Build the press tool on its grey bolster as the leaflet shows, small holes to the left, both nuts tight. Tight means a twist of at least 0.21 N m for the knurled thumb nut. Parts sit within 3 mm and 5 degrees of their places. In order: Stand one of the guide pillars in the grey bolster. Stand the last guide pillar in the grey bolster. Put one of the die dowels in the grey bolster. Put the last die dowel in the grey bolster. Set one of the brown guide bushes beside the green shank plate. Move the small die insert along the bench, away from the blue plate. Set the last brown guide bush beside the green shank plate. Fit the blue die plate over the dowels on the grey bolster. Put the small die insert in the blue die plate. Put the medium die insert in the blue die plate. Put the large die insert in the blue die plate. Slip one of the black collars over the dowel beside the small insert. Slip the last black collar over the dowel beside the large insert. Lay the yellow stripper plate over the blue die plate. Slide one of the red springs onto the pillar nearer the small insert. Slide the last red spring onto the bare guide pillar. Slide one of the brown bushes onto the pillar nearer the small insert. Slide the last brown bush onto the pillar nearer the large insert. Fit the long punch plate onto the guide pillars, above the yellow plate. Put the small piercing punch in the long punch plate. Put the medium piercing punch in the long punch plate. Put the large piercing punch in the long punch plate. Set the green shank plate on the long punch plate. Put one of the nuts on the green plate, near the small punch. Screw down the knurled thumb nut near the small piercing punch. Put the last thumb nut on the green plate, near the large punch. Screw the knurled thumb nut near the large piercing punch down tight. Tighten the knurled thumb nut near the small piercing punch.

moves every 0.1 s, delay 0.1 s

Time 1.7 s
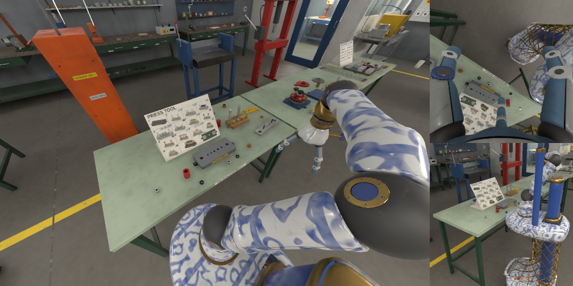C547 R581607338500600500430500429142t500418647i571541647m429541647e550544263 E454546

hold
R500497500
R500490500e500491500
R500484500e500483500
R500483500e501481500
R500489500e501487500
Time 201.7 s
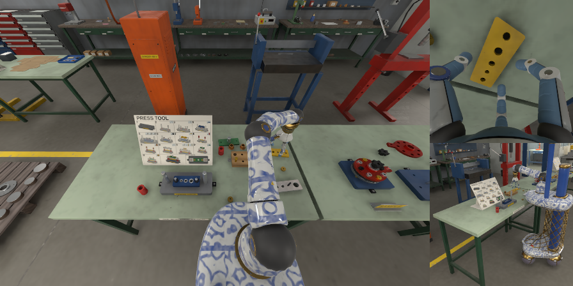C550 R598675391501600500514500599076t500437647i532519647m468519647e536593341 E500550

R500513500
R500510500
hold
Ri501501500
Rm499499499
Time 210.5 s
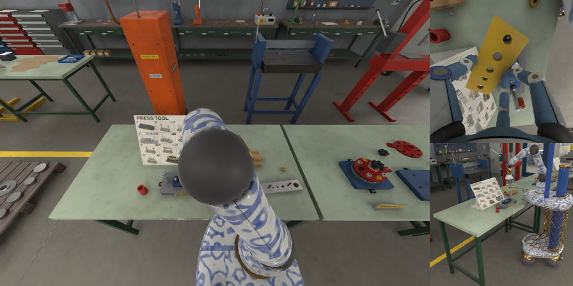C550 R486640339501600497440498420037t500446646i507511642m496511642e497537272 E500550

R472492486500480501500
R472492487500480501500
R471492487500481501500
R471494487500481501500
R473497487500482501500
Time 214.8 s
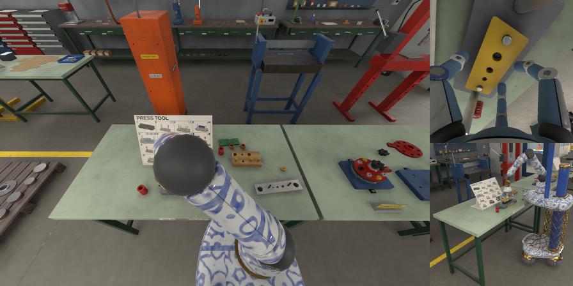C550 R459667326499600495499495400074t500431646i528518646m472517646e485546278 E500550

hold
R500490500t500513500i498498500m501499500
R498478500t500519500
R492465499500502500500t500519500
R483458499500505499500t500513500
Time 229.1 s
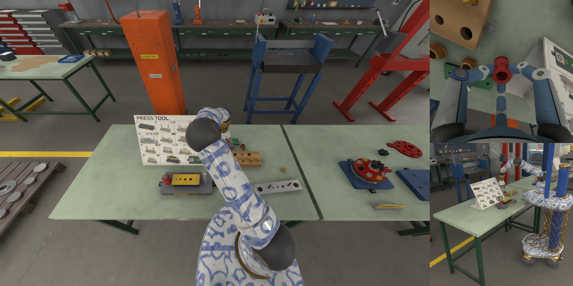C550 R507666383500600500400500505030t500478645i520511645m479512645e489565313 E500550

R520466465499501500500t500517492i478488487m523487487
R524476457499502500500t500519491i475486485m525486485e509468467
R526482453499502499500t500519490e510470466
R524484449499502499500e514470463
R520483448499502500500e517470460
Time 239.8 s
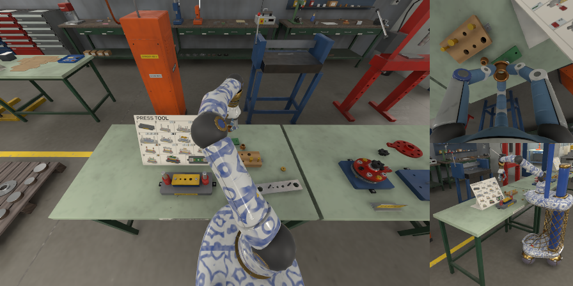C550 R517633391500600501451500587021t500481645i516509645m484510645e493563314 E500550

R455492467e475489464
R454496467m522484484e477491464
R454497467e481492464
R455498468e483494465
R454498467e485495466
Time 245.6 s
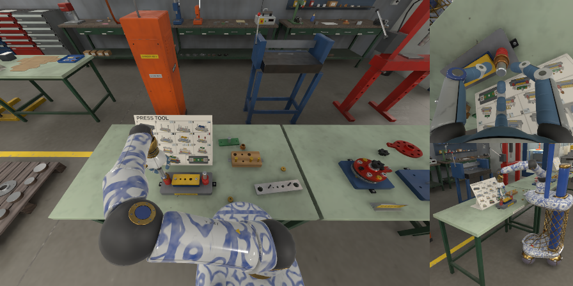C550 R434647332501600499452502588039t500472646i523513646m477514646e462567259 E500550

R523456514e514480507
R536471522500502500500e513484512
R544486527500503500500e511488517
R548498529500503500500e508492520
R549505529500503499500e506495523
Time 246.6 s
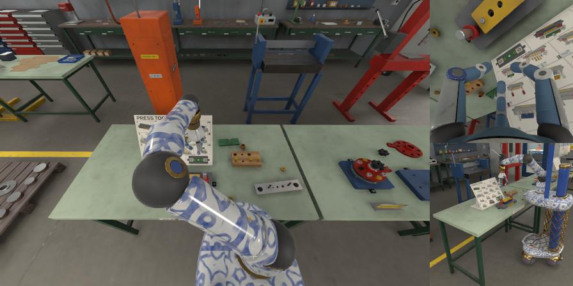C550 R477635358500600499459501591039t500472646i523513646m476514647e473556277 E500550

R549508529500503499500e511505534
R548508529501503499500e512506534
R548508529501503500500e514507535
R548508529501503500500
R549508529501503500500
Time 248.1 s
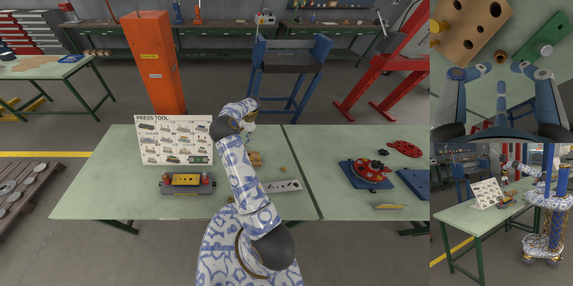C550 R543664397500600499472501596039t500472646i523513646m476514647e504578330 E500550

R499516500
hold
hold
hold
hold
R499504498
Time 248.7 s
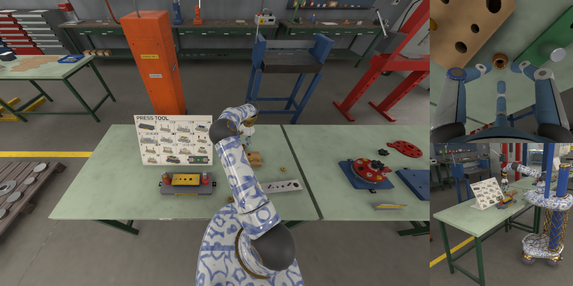C550 R543670398500600500472500596039t500472646i523513646m476514647e504582331 E500550

R498509495
R498515496
R499517499
R501515500
R500511500
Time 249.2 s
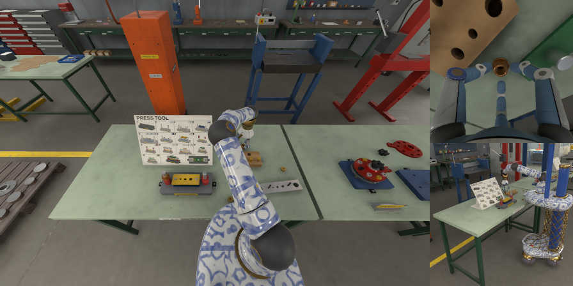C550 R543676396500600500472500596039t500472646i523513646m476514647e503584332 E500550

hold
R500501500
hold
hold
Rt500505500i496498500m505497500
Rt500510500i491495500m509495500
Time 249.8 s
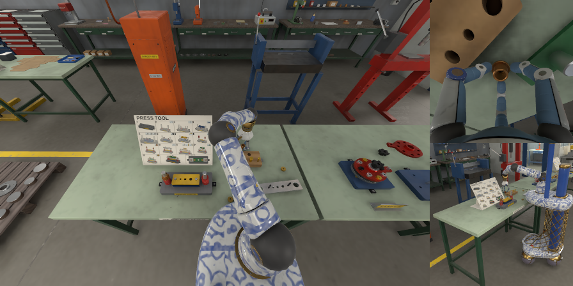C550 R543679396500600500472500596039t500472646i523513646m476514647e503585332 E500550

Rt500511500i490494500m510494500
Rt500502500i497498499m503498499
Rt500507496i490494494m511493493
Rt500514492i482490488m520488487
R500495500t500515492m519489488
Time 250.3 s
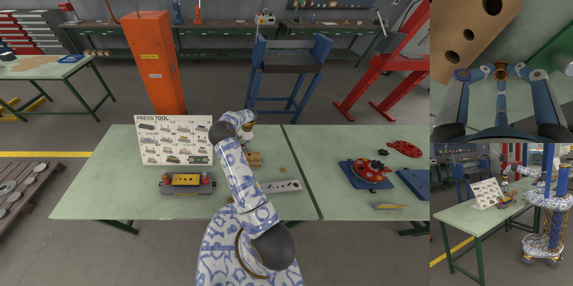C550 R543679396500600500472500596023t500480646i516509645m483509646e503585332 E500550

R500485499i484491491m518490490
R496472495
R490460489e487477484
R482457480t500515492i481489489m520488487
R474464471500501499500t500518491i479488487m523486485
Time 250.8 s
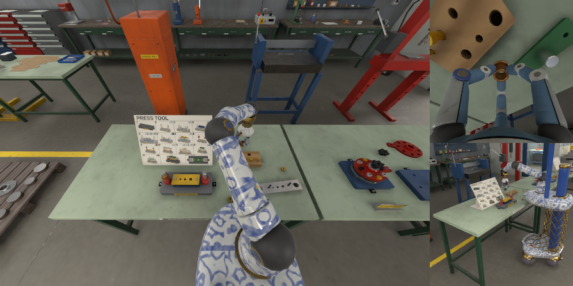C550 R540666393500600500472500596022t500481645i516509645m484509646e500579328 E500550

R467473464t500520489i476486484m525485482
R464480459
R463483458m525485483e473477458
R463484458e475480457
R462484459499501500500e479481455
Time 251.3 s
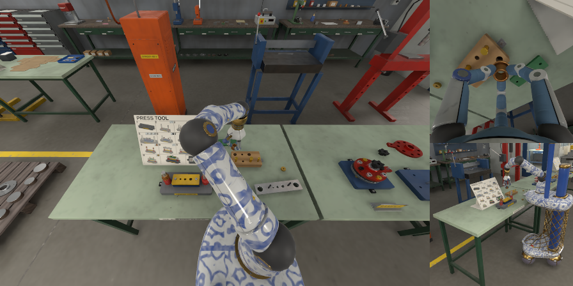C550 R522653374501600501472499596021t500481645i515509645m484509645e487563308 E500550

R462484459e483482453
R463485458e486484452
R462485458498501501500e489485450
R462484458e492488450
R463484459499501500500
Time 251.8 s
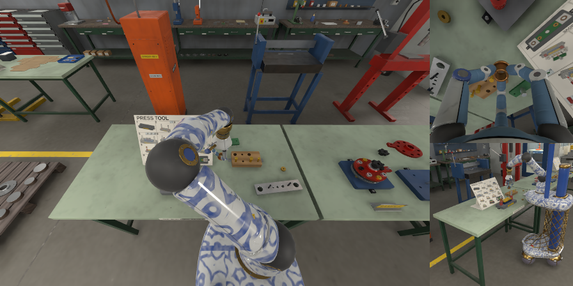C550 R503645352500600501474499597021t500481645i515509645m484509645e478553283 E500550

R463485459
R463486459
R470493467e497500462
R481506479
R490511490
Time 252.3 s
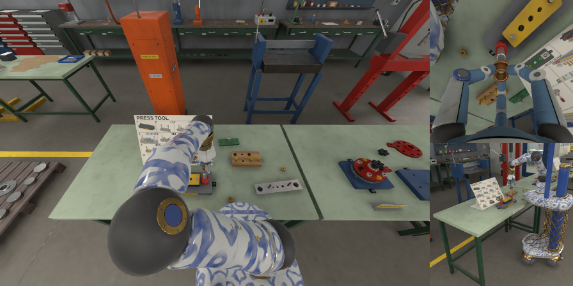C550 R486639334500600501475499597021t500481645i515509645m484509645e476550257 E500550

R497507496
R500501499
hold
hold
R500502502499500500500
R500504503498501500500
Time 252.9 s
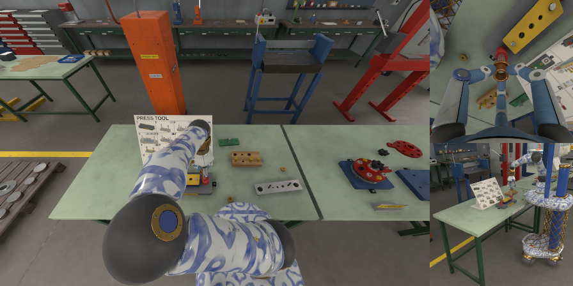C550 R484642331500600500475500597021t500481645i515509645m484509645e475551255 E500550

R500506502
R501508501
R501510500
R500514500
R500521500
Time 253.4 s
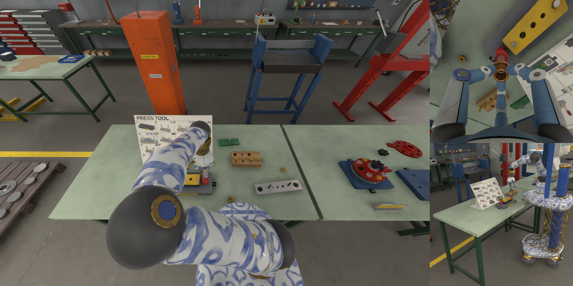C550 R484646332500600498475502597021t500481645i515509645m484509645e474552258 E500550

R500526500e491511508
R500523500
R500517500i477486484
R501508500
R501502500
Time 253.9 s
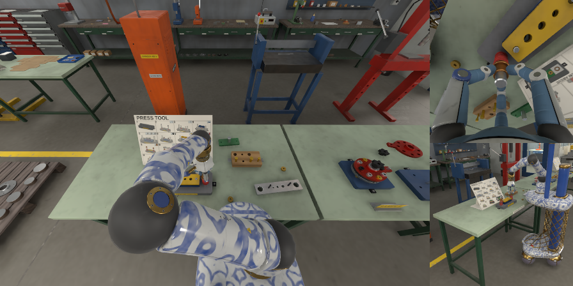C550 R484657332500600498475502597021t500481645i515509645m484509645e470556262 E500550

hold
hold
Rt500515492i482489489m519488488
Rt500505498i494496497m507496497
Rt500499500i501500500m499500500
Rt500499500i501501500m499501500
Rt500499500i501501500m499501500
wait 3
R500499500
Rt500501499
R500497500
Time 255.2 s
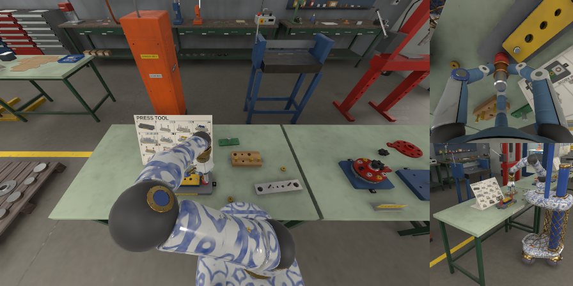C550 R484658332500600498476502597026t500478646i518510645m482510646e470556262 E500550

R500489500
R500478500
R502465500e509489488
R505455500t500499501i502501500m499501500e512487486
R517453500t500498502i503501501m498501501
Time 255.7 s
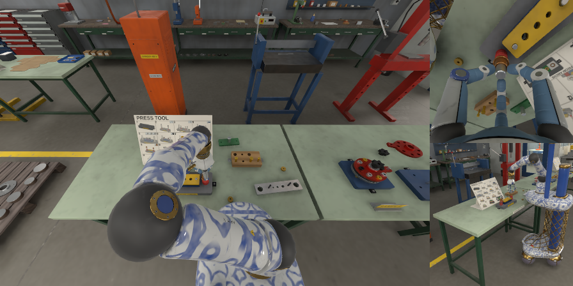C550 R484649332500600499476501597026t500479645i518510645m482511646e473553259 E500550

R531460500500501499500t500497502
R545480500500502499500i502501501m498501501
R552499499499503499500e513489512
R556511500499503500500t500499500e512491520
R557516500500502499500e513491524
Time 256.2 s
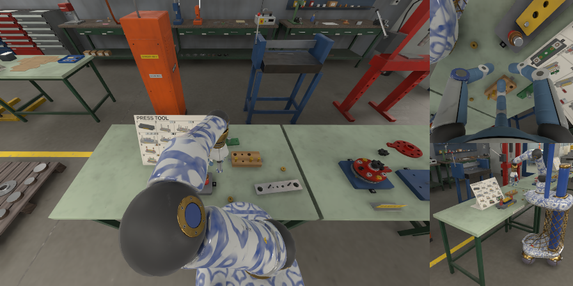C550 R501634332500600499478501598031t500476647i520511646m480512647e483544258 E500550

R557517500500502499500e516491527
R556518499500503499500e519491530
R556518499e522492533
R556518500501502499500e524493535
R556518500501503499500e526496536
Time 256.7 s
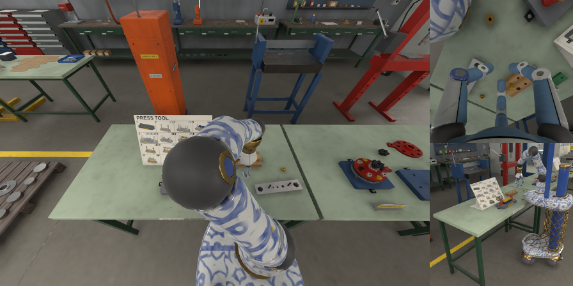C550 R531643332499600499482501598032t500476647i521512646m479512647e493539273 E500550

R556518499501503499500e528499538
R556517499501503499500e529502539
R556518500e531506541
R556519500500502499500e532510541
R554522500500503499500e533514541
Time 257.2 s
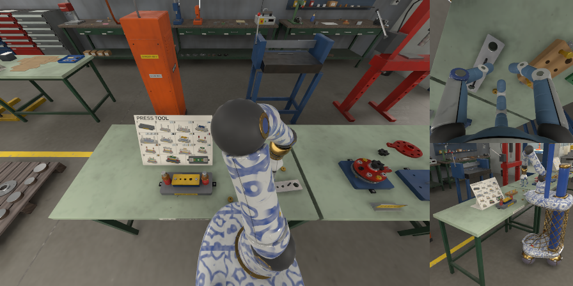C550 R560652332499600500486500599032t500476647i521512646m479512647e509539294 E500550

R545530499e533518541
R534538499501501499500e531521538
R521537500501501499500
R509528500
R502515499
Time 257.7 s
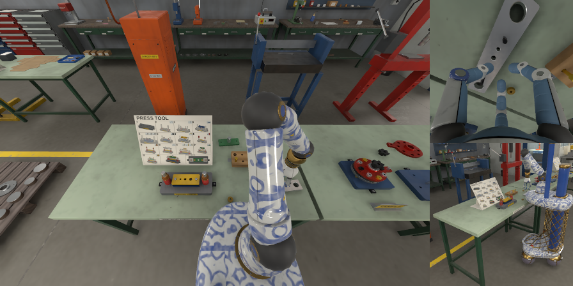C550 R580669331499600499490500599032t500476647i521512646m479512647e525549314 E500550

R500505499
hold
hold
Rt500487500i509505500m492505500
R500500500t500481502
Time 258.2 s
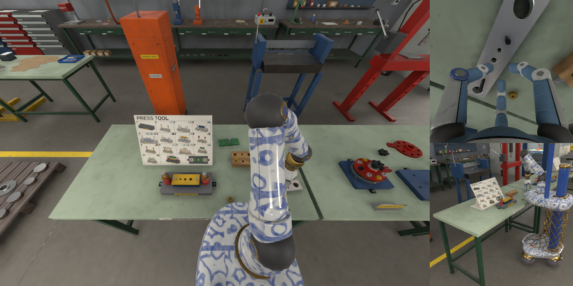C550 R581673331500600500490500599032t500476647i521512646m479512647e527551317 E500550

Rt500478503i509506501m492505500
Rt500478501i507504500m493504500
Rt500481499
Rt500484497
Rt500491498
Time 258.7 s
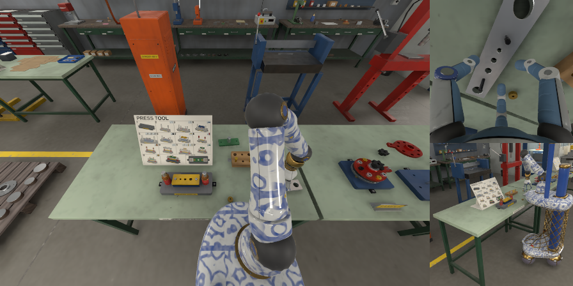C550 R581673331500600500490500599069t500446649i532518646m469518647e527551317 E500550

hold
hold
R500506501
R499513502500499500500
R499517502
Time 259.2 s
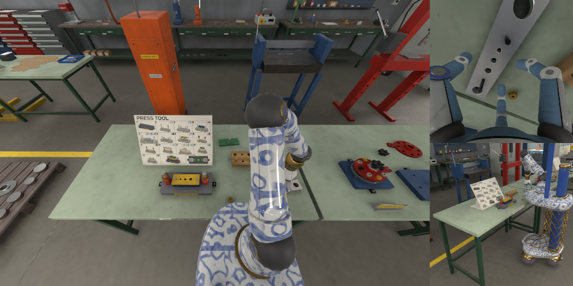C550 R581674332500600500490500599076t500437647i533519646m468519647e527551317 E500550

R500516501
R500513500
R500509500
R500505500
hold
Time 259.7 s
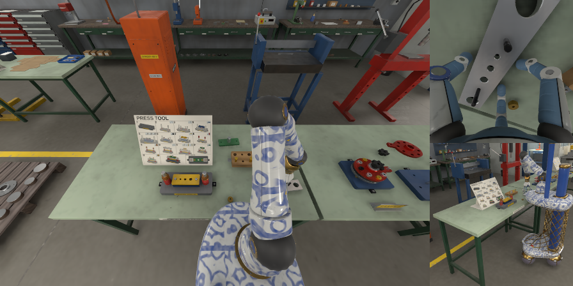C550 R581681332500600500489500599076t500437647i533519646m468519647e531555321 E500550

hold
R500501499500500500500t500510500i496498500m504497500
hold
Rt500509500
Rt500501500i496498500m504498500
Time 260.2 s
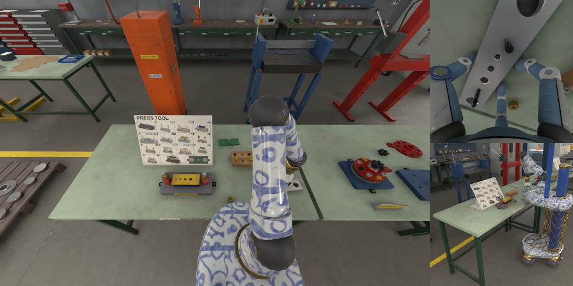C550 R581681332500600500489500599068t500443647i531518646m470517646e531555321 E500550

Rm504498500
Ri497498500m504498500
Ri497498500m504498500
Ri497498500m504498500
Ri497498500m504498500
Ri497498500m504498500
Ri497498500m504498500
Ri497498500m504498500
Ri497498500m504498500
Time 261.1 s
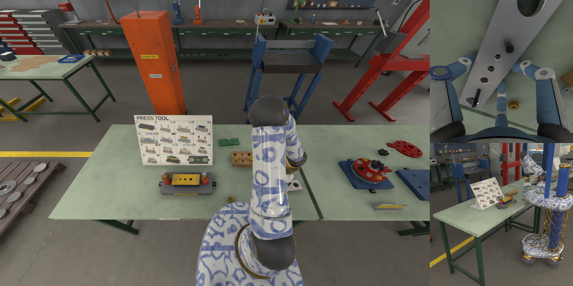C550 R581681332500600500489500599059t500443647i524514646m477514646e531555321 E500550

Ri497498500m504497500
Ri497498500
Ri501501500m504497500
R499501500m504497500
Rm505497500
hold
Rm505497499
Rm506496499
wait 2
Rm506496499
hold
Rm506496499
Rm506496499
Rm507496499
Rm507495499
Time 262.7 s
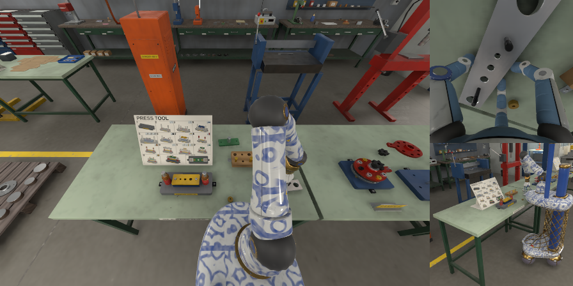C550 R581681332501600501489499599055t500442647i523514646m482511648e531555321 E500550

hold
Rm508495498
hold
Rm509494498
hold
hold
Rm509494498
hold
Rm510494497
Rm510493497
hold
Rm510493497
Rm511493497
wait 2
Rt500507500i496497499m512492494
Rt500519499i483490493m524485485
Rt500529496i473484484m535479473
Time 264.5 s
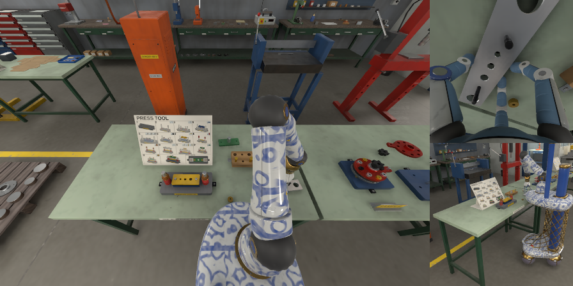C550 R581681332501600501489499599051t500442647i522512646m486510650e530554321 E500550

Rt500532495i474485483m533477471
Rt500534494i482485487m523476478
Ri485484489m519475480
Rt500532494i486484489m519474480
Ri486483489m519473479
hold
R498502499499500500500i487483489m518473479
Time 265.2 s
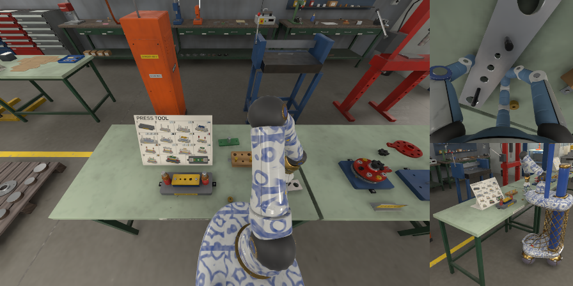C550 R581681332501600500489500599037t500444646i510510642m499509645e530555321 E500550

R498503498497500500500
R498504497494500500500i488483489m517472480
R499506496492500500500
R499507495491500499500i489483490m515472481
R499507494491500499500i482486487m523478477
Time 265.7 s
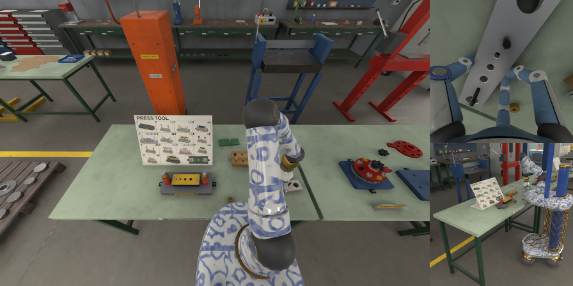C550 R581682332501600492489508599037t500444646i511510642m500509644e528559324 E500550

R499507492493500499500
R499507492495500500500e494512507
R498507492
R498507492
R498507492
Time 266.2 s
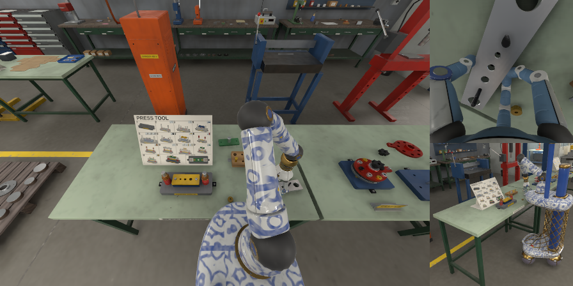C550 R582682331502599487490513599039t500445646i512511642m502511643e525562326 E500550

R498507492
hold
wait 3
R499506494
R499505493498499500500
R499504493500499500500
